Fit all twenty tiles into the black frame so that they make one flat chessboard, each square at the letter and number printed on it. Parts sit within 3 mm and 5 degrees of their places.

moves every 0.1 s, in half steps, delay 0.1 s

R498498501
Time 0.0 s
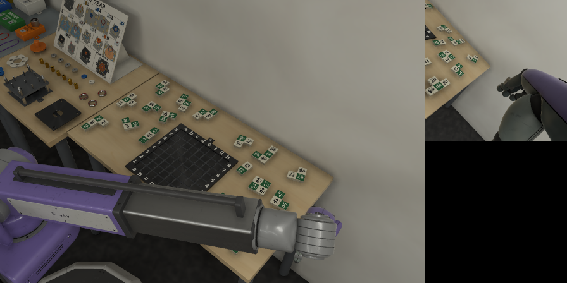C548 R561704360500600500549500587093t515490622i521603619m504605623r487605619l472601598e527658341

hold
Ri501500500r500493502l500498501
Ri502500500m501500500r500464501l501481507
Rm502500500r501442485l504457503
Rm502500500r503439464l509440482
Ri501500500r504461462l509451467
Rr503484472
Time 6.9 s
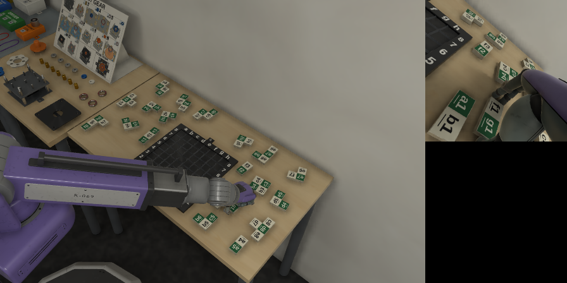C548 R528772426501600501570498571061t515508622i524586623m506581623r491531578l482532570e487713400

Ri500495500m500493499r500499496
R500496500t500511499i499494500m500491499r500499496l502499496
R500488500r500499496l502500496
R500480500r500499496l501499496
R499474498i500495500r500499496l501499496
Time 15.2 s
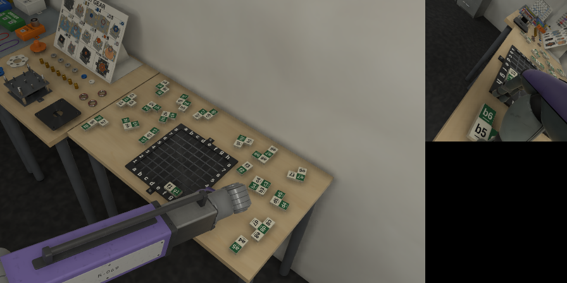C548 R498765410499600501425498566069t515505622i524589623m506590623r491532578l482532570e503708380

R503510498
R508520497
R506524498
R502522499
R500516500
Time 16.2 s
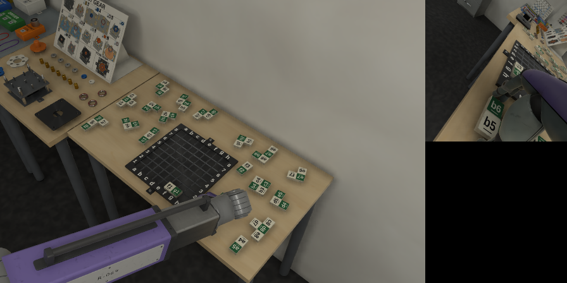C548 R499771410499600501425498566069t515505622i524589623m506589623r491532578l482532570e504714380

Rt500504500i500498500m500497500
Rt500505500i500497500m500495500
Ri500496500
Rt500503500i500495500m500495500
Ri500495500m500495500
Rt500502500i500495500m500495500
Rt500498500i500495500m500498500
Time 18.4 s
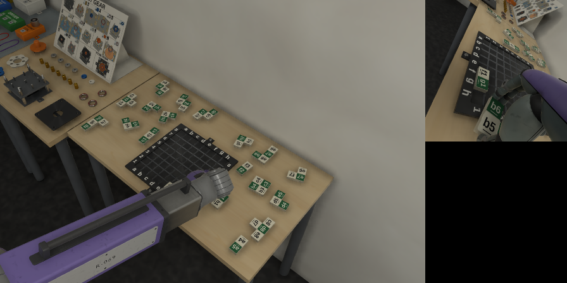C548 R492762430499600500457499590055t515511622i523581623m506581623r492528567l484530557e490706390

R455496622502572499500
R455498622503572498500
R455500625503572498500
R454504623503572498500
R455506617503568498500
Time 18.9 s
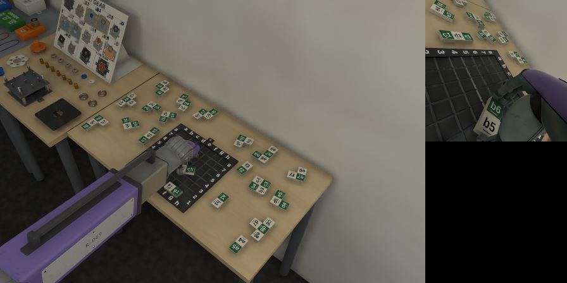C548 R479762466499600500527500596055t515511622i524581623m506581623r492529565l483531556e462706420

R461508603503558498500
R472510580503546498500
R482510553502532499500
R491506524502516499500
R496500508
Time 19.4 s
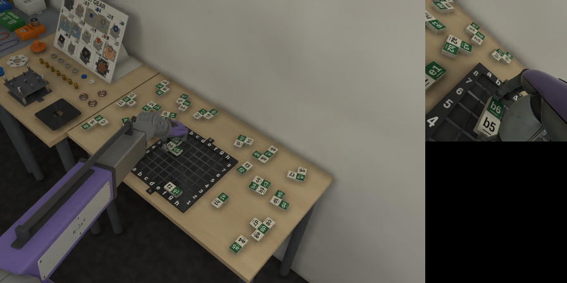C548 R472765487500600501563499578055t515511622i524581623m506581623r492529565l483531556e449708439

R500498500
hold
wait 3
R502498496
hold
hold
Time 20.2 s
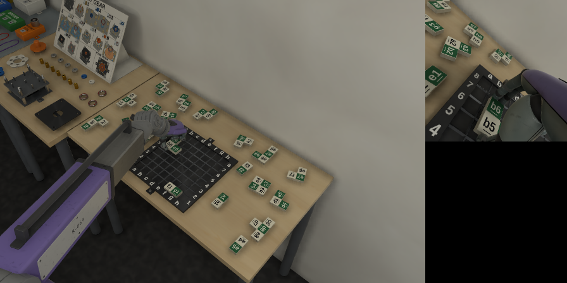C548 R471765488501600501565499576055t515511622i524581623m506581623r492529565l483531556e448709440

hold
R500504497
R499512496
R499518496t499513498i500493500r500500497
R500516497499500498500
R500512497
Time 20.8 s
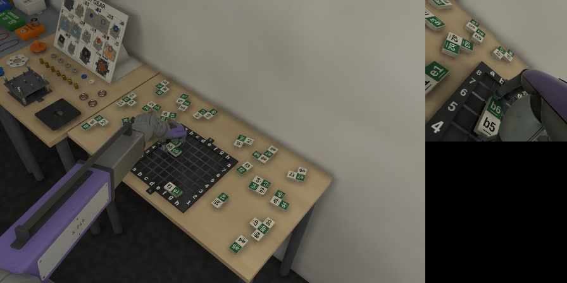C548 R471769487501600501565499576055t515511622i524581623m506581623r492528564l483531556e448712440

R500506497
R500502497
hold
hold
hold
R502500499501502502500t500507499i500496500m500496499r500500499
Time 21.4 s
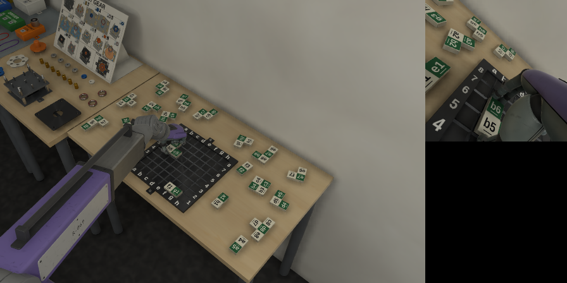C548 R471770487502600501565499576055t514511622i524581623m507581623r492528564l483531556e448713440

R500502500t501500500i499500500m499500500r500500501l500500501
R500502500500502500500t500499500i500501500m500501500r499500500l500500499
Rt500499500r500500499l500500499
R500498497t500499500i500501500m500501500r500500499l501500500
Rt500499500i500501500m500501500l500500501
R500494497t500495500i500505500m500505500r500500501
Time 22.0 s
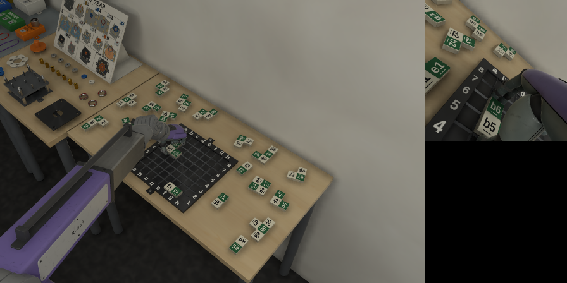C548 R471770488501600501566499575058t515509623i524583623m506583623r492528564l483531555e448714441

R500490497i500507500m500507500r500501505l500500506
R500484497r500501505l500500510
R502480499t500500499i500502500l500499508
R502478499m500500499r499502507l499501506
R502478499r499502506l500501505
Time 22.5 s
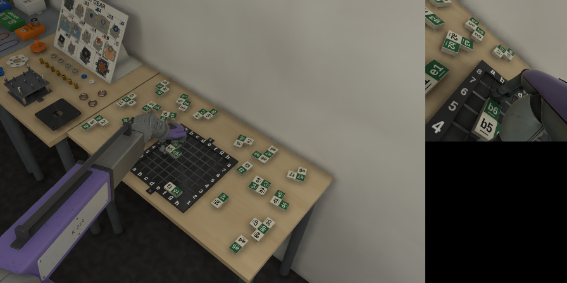C548 R471767488501600501566499575069t515505622i524589623m506590623r492529571l483531564e448710441

R512480499r499502506
R528484502500498500500
R556486506500494500500l500501502
R583486509500490500500l500501502
R604486510501488502500l500501502
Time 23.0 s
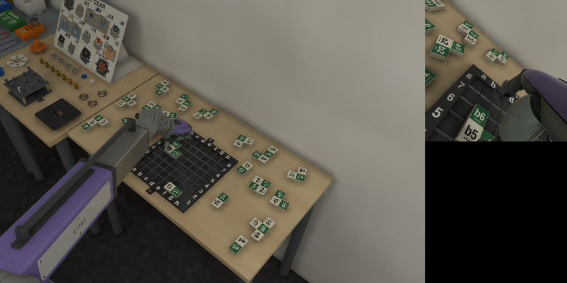C548 R477764488501600500564499577068t514506622i524589623m506589623r491532578l482532568e453708441

R615490512501488502500
R619494514502486499500
R622498515502486499500l500500501
R623504512502486499500
R620508511502488499500
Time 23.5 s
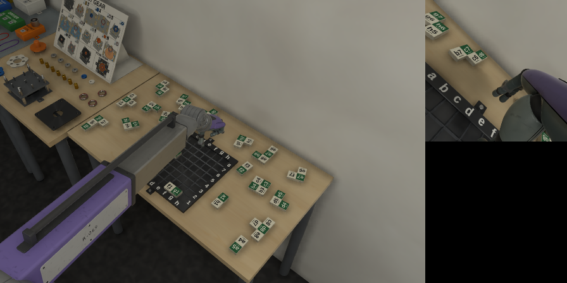C548 R510762493500600501553499585068t514506622i524589623m506589623r491532578l482532570e489707446

R607510511502490499500
R591512510502490499500
R564512506
R537510503502496499500
R514504499
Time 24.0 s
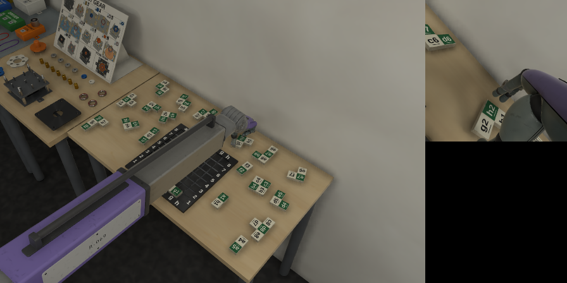C548 R533766496501600501546499589068t514506622i524589623m506589623r491532578l482532570e508710449

R503500498
R500498497500500500500
hold
R499498498
R497506500
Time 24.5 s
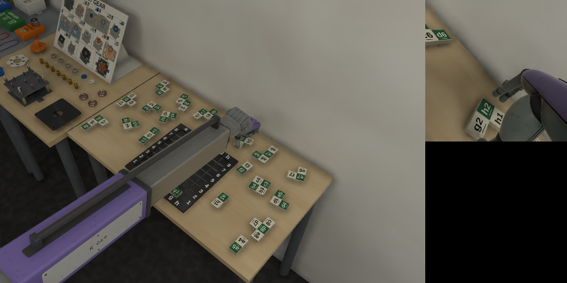C548 R535767496501600501545498589068t514506622i524589623m506589623r491532578l482532570e511711449

R497514500
R497518500
R499516498
R499512498
R500508497
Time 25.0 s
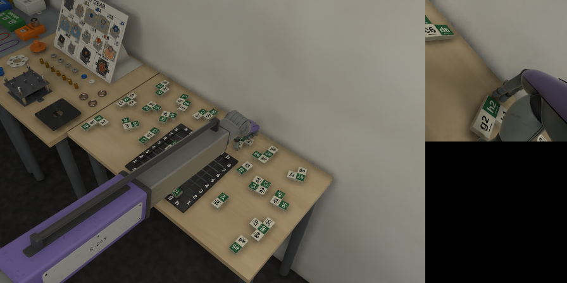C548 R535771496501600501545498589068t514506622i524589623m506589623r491532578l482532570e510715449

hold
hold
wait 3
R497496500
hold
hold
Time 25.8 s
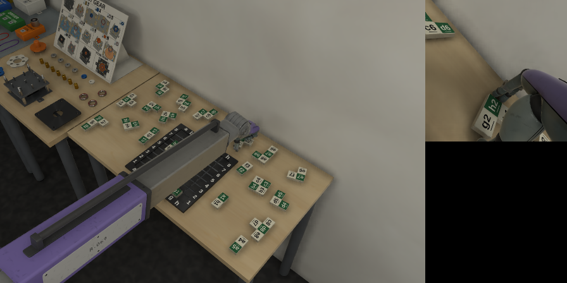C548 R534771496501600501545498589068t514506622i524589623m506589623r491532578l482532570e510716449

hold
R503498498t501502500i500498500m500496500
R503500498t501504500i500497500m500495500
Ri500496500m500495500
Rt500504500i500495500m500495500
Ri500495500m500495500
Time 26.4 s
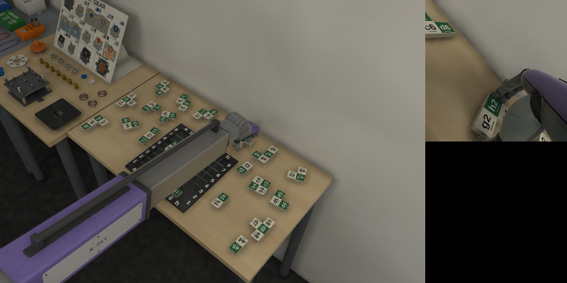C548 R535772496501600501545498589061t515509622i524585623m506584623r491532578l482532570e510716449

Rt500503500i500495500m500495500
Rt500498500i500495500m500501500
Rt500501500i500499500m500499500
Rt500507500i499497500m500497500r500499498l501500499
Rt500513499i499496500m500494499r500499496l501499496
Rt500513499i499494500m500494499l502499496
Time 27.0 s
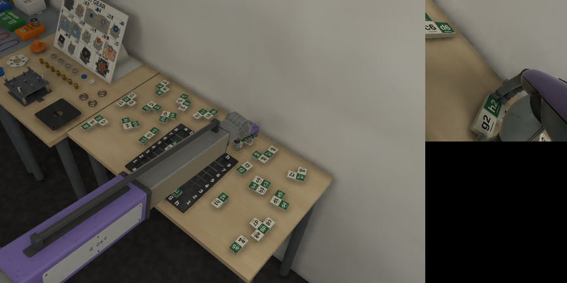C548 R535772496501600501545498589056t515510622i524581623m506582623r491531578l482532569e510716449

Rt500513498i500492500m500492499r500499496l502499496
Rr500499496l502500496
R500496497r500499496l501499496
R500490497r500499496l501499496
R502482499r500499496l500499496
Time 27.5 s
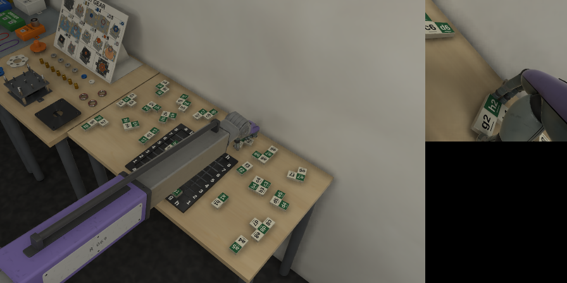C548 R535771496501600501545498589055t515512622i524581623m507582623r492530572l484530562e511715449

R500474500
R498472497500502500500r500499496l500500498
R492474489500508500500r500499496l500501498
R482474479500518500500
R462476458500536500500r500500496
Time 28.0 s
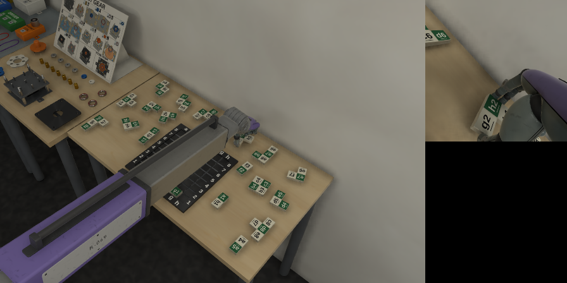C548 R534765495501600501549498587055t515512622i524581623m507582623r492528567l483530558e509711448

R445480439500554500500
R432484421500570500500
R422488413500580500500
R421490412499582498500
R421494409497584500500
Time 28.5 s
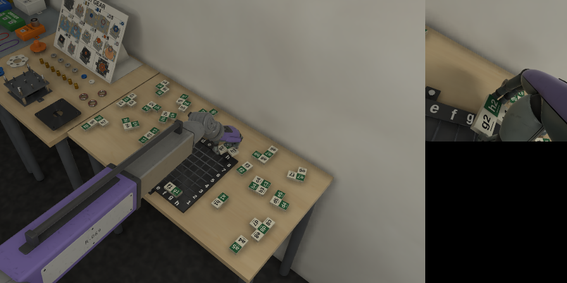C548 R515761474501600502592498540055t515512622i524581623m507582623r492528565l483531557e479706437

R420496407497584500500
R421500409497584500500
R420504407498584501500
R421508409497582502500t501512498r500500497
R429510420497574502500
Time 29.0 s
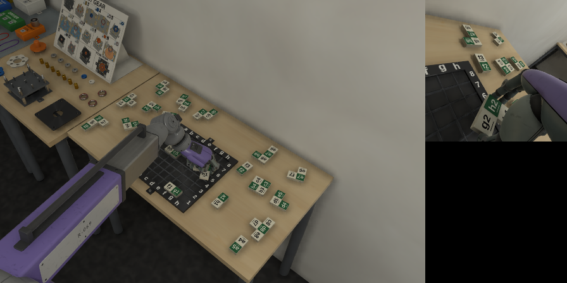C548 R494762451502600501594499466055t515512622i524581623m507582623r492528565l483531557e457706433

R439512430497564502500
R458512449497546502500
R475510469497528502500
R487506485
R495502494498504501500
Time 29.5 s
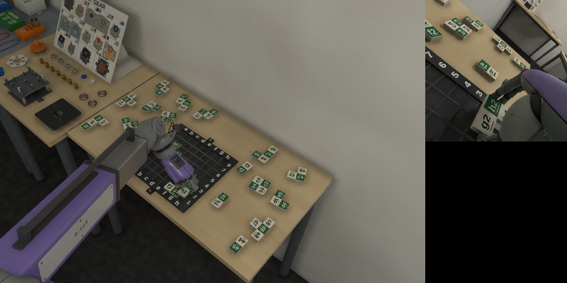C548 R485764440502600500576499435055t515512622i524581623m507582623r492528564l483531557e452708432

hold
R502498499498500501500
hold
hold
hold
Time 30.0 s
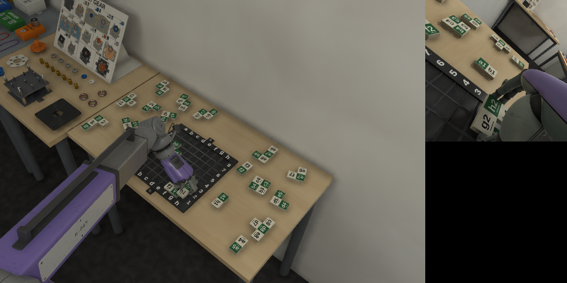C548 R484764439501600499576498435055t515512622i524581623m507582623r492528564l483531557e452708432

hold
R500500497
hold
R502500499
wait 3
R499506496501500502500
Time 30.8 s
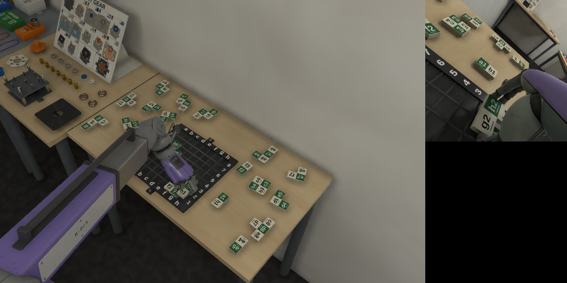C548 R484765439501600499576498435055t515512622i524581623m507582623r492528564l483531557e452709432

R498514494
R499516496501500502500
R499516498
R499512498
R500508497
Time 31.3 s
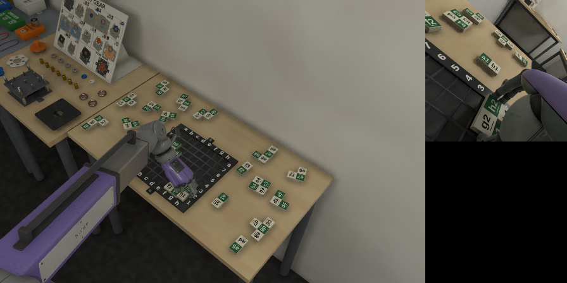C548 R484769439500600499576499435055t515512622i524581623m507582623r492528564l483531557e452711432

hold
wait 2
R499500498t501506499i499496500m500496499r500500499
R499502498t501500500i500501500m500501500r500500501l500500501
R500502500t500499500r499500500l500500499
Rm500501500r500500499l501500500
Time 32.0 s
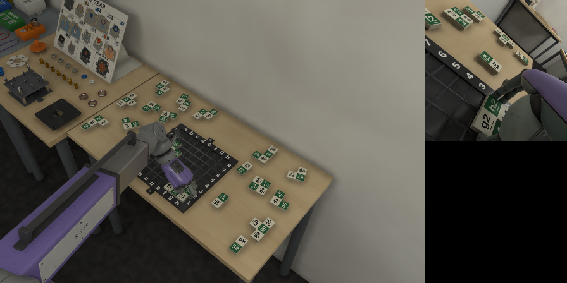C548 R484770439500600499576499435057t516511622i524583623m507582623r492528565l483531557e452713432

Rt499499500i500501500m500501500r500500499l501500500
Rt499499500m500502500
R500498497t499495499i500505500m500506500r500500501l500500501
R500492497m500508500r500501505l499500505
R502486499t500498500r500501505l500499507
